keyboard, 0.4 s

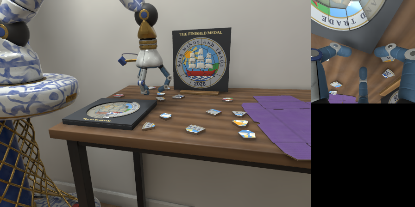R -25 191 742, 1 100 0, 42 0 91, 48, tips 0 -32 133, 27 16 133, -28 16 133. Base. Camera 246, -1 30 95, 100 5 0

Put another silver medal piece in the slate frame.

> d79 f10 w72 q14 j1 x1
